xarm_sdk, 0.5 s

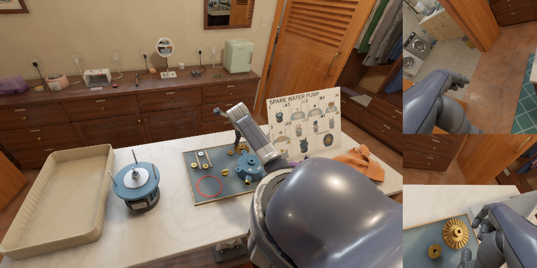R 430 -613 94, 0 1 -100, 22 -98 -1, 25, tips 16 19 106, 17 74 108, 7 44 74, -10 40 66, -21 39 60. L 380 442 317, 0 0 -100, -94 -35 -1, 96, tips 15 12 123, 21 -106 124, 4 -106 125, -13 -107 122, -28 -104 102. Base. Head -43 40. Camera 78 -41 661, 57 -53 -63, -68 -73 0
right.set_servo_cartesian([429.7, -613.5, 94.4, -179.4, 0.1, 12.5])
right.set_gripper_position(218)
right.move_thumb(16.0, 19.3, 106.3)
right.move_index(16.6, 74.2, 107.8)
right.move_middle(6.5, 43.6, 73.9)
right.move_ring(-9.8, 40.1, 66.0)
right.move_little(-20.9, 38.8, 59.7)
left.set_servo_cartesian([379.5, 442.2, 316.8, -179.7, 0.1, -69.7])
left.set_gripper_position(850)
left.move_thumb(15.0, 12.0, 123.1)
left.move_index(21.1, -105.7, 124.2)
left.move_middle(4.0, -106.2, 125.3)
left.move_ring(-12.5, -106.9, 121.5)
left.move_little(-28.1, -104.4, 102.2)
base.move(0.0, 0.0, 0.0)
head.move(-42.7, 40.1)

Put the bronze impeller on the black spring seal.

right.set_servo_cartesian([423.3, -647.5, 57.2, -179.9, -0.3, 5.8])
right.set_gripper_position(220)
right.move_thumb(15.9, 19.3, 106.3)
right.move_index(15.8, 74.7, 107.2)
right.move_middle(6.5, 43.6, 74.0)
right.move_ring(-9.8, 40.2, 66.0)
right.move_little(-20.7, 38.6, 59.8)
left.set_servo_cartesian([379.5, 442.4, 316.3, -179.7, 0.0, -69.7])
base.move(-0.2, -0.1, 0.0)
